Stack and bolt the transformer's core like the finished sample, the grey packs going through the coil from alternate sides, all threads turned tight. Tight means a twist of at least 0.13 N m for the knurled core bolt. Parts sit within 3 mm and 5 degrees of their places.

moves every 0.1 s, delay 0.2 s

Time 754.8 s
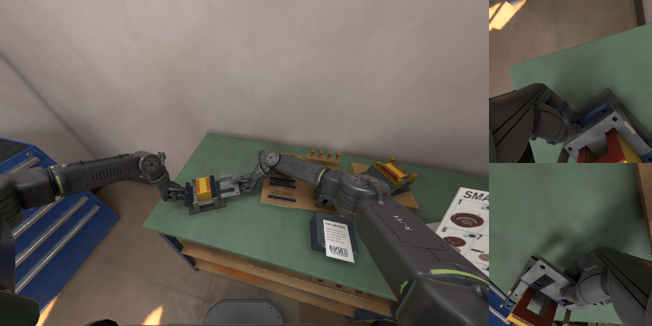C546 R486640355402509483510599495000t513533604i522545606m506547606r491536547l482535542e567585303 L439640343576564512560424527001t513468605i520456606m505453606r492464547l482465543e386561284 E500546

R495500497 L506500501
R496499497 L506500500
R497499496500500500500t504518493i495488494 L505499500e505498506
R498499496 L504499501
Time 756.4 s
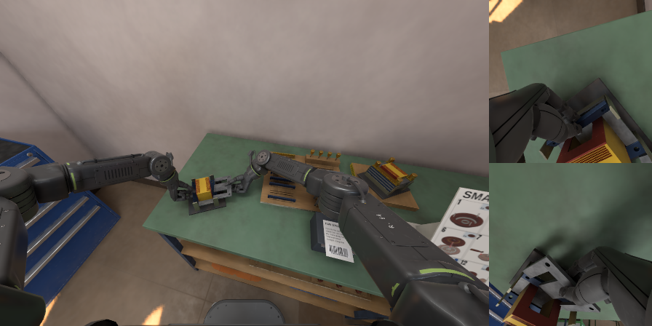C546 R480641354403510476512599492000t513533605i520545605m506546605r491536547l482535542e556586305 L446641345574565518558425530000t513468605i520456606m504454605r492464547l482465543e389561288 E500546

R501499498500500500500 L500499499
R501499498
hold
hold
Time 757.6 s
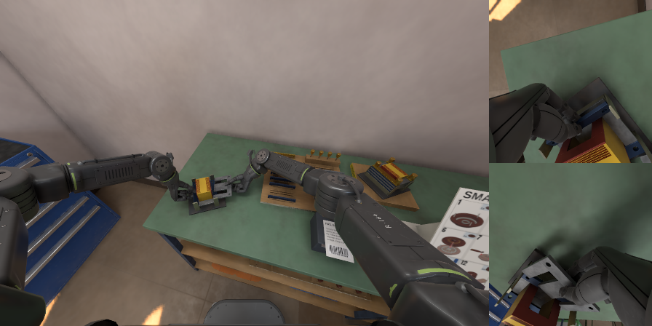C546 R480642354404510474513599492000t514532605i520545605m506546605r491536547l482535542e555586305 L446641345575564518558424531000t513468605i520456606m505454605r492464547l482465543e390562288 E500546

R513497501
R514496502
R515494502
R514494502
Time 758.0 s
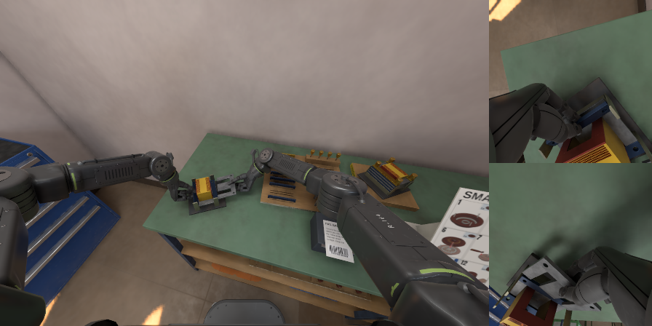C546 R484641355404510474513599492000t514532605i522545606m506546605r491536547l482535542e556586305 L446641345575564518558424531000t513468605i520456606m505454605r492464547l482465543e390562288 E500546

R513494501
R509495501
R506497500
hold
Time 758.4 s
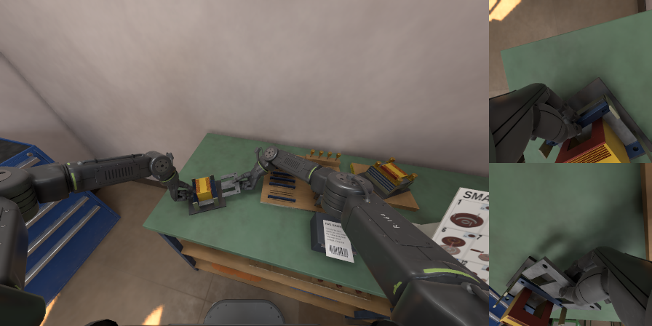C546 R488640356404510474513599492000t514532605i522545606m506546605r491536547l482535542e559585305 L446641345575564518558424531000t513468605i520456606m505454605r492464547l482465543e390562288 E500546

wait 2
R500498498501500501500
R498498497
R497499496501499502500
R495499495501499502500
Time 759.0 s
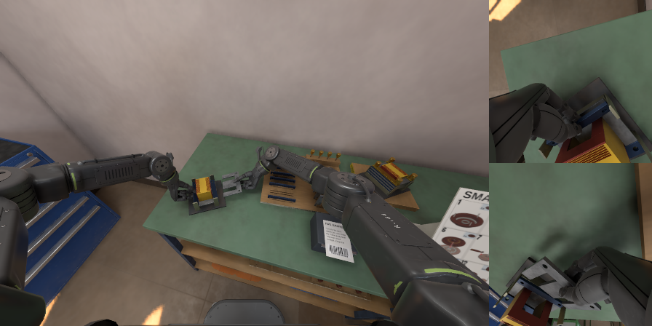C546 R489640357404510474513599493000t514532605i522545606m506546605r491536547l482535542e560585305 L446641345575564518558424531000t513468605i520456606m505454605r492464547l482465543e390562288 E500546

R495500495501499502500
R494500495502499502500
R495500495502499502500
R495499495501499502500
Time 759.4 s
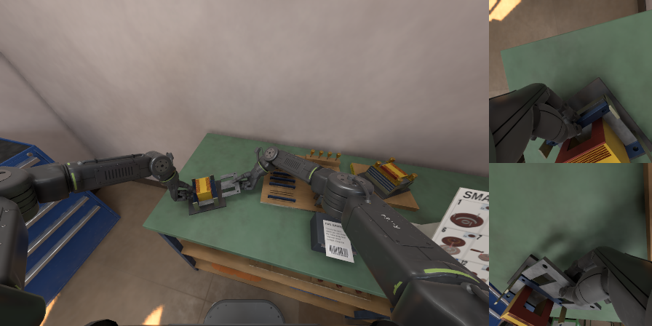C546 R487640356404509473511599494000t514532605i522545606m506546605r491536547l482535542e559585304 L446641345575564518558424531000t513468605i520456606m505454605r492464547l482465543e390562288 E500546

R495499495501499502500
R495499496t503519492i496489495m499492496 Lt503482493i499506497
R495499496
R495499497
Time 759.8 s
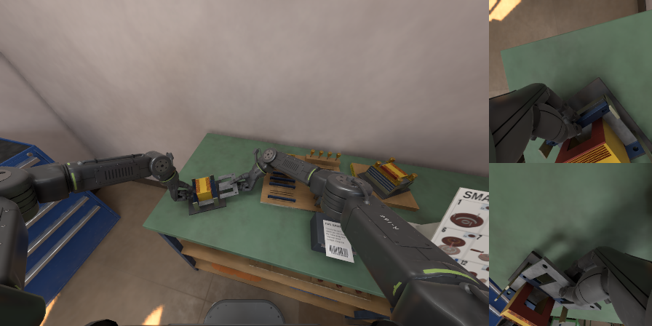C546 R485640355404507472509600495000t514532605i522545606m506546605r491536547l482535542e559586304 L446641345575564518558424531000t513468605i520456606m505454605r492464547l482465543e390562288 E500546

R496499496500500501500
R497499496
R498499496
R498499496
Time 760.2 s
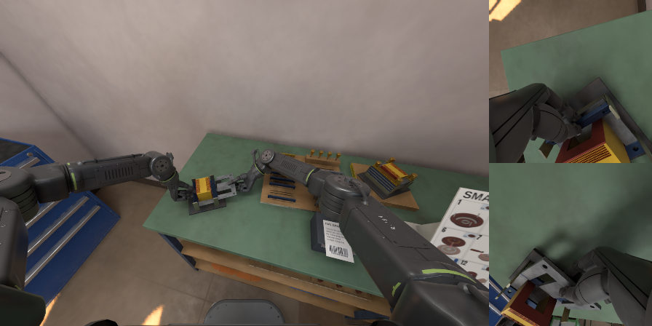C546 R483640354404507471508600496000t514532605i522544605m506546605r491536547l482535543e558587304 L446641345575564518558424531000t512468605i521456606m505454605r492464547l482465543e390562288 E500546

R497499497500499500500
R496499497500498500500
R495499498
R495499499501497500500
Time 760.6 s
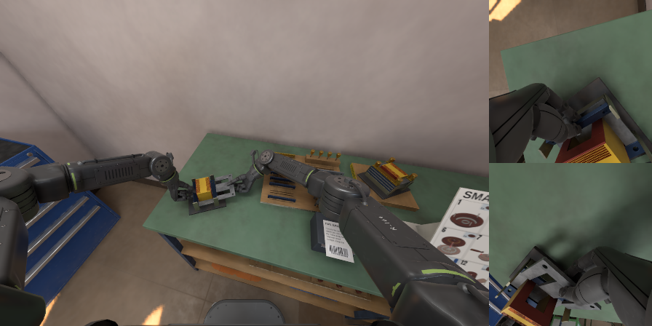C546 R482640353404506471508600496000t514532605i522544605m506546605r491536547l482535543e558587304 L446641345575564518558424531000t512468605i521456606m505453605r492464547l482465543e390562288 E500546

R495500499501497500500
R495500499501496500500
R496500499500497500500
R496499500500497500500
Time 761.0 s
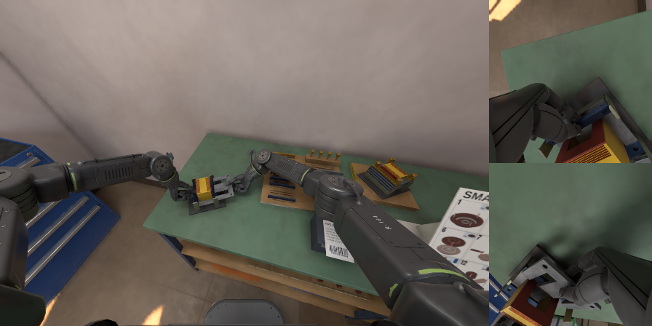C546 R480641353405507468508600497000t514532605i522544605m506546605r491536547l482535542e554587304 L446641345575564518558424531000t512468605i521456606m505453605r492464547l482465543e390562288 E500546

R495499499500497500500
R495499498
R494499496
R495499496
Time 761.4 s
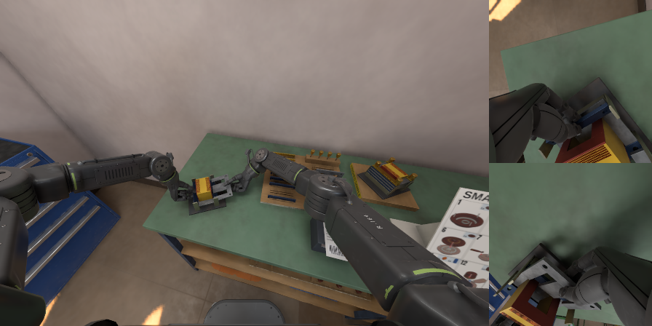C546 R479641354407507465508600497000t514532605i522544605m506546605r491536547l482535542e547587304 L446641345575564518558424531000t512468605i521456606m505453605r492464547l482465543e390562288 E500546

R495499496
R495499496
R494498496
R494498496
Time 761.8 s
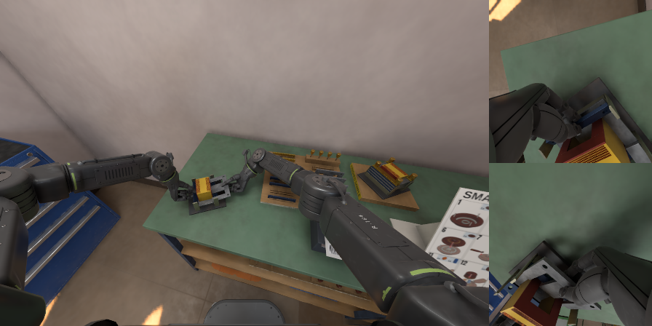C546 R476642353407507464508600497000t514532605i522544605m506546605r491536547l482535542e544587304 L446641345575564518558424531000t512468605i521456606m505453605r492464547l482465543e390562288 E500546

R494498496 Lt505482493i498506497m500507497
R495499495
R495499495
R495499496
